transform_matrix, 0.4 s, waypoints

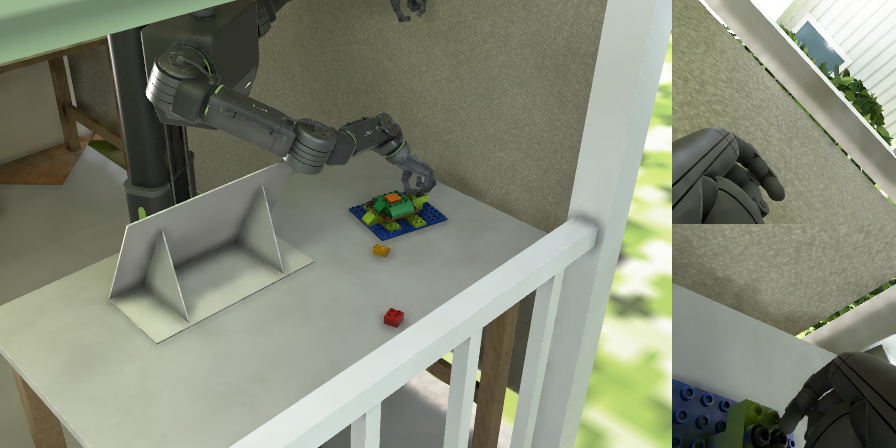R 546 108 48, 10 -16 -98, 96 29 5, 3, tips 14 26 90, 16 47 90, 5 38 54, -8 35 48, -18 34 44. L 469 341 413, 48 -13 -87, -84 23 -50, 11, tips 14 -22 90, 14 -56 91, 5 -37 62, -8 -34 55, -18 -33 50. Base. Camera 819 -1596 1077, -23 81 -55, 96 28 0
right matrix: -0.276 0.956 0.100 0.546 0.944 0.289 -0.158 0.108 -0.180 0.051 -0.982 0.048; gripper: 0.003; thumb: 0.014 0.026 0.090; index: 0.016 0.047 0.090; middle: 0.005 0.038 0.054; ring: -0.008 0.035 0.048; little: -0.018 0.034 0.044
left matrix: -0.259 -0.836 0.484 0.469 -0.966 0.225 -0.127 0.341 -0.003 -0.501 -0.866 0.413; gripper: 0.011; thumb: 0.014 -0.022 0.090; index: 0.014 -0.056 0.091; middle: 0.005 -0.037 0.062; ring: -0.008 -0.034 0.055; little: -0.018 -0.033 0.050
base: 0.000 0.000 0.000

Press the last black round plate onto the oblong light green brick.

right matrix: -0.277 0.956 0.096 0.546 0.944 0.290 -0.160 0.108 -0.181 0.046 -0.982 0.044; gripper: 0.000; thumb: 0.016 0.031 0.088; index: 0.016 0.045 0.090; middle: 0.005 0.037 0.054; little: -0.018 0.034 0.045
left matrix: -0.259 -0.836 0.484 0.470 -0.966 0.225 -0.128 0.341 -0.002 -0.501 -0.866 0.414; thumb: 0.014 -0.023 0.090; index: 0.015 -0.056 0.091; little: -0.018 -0.033 0.049
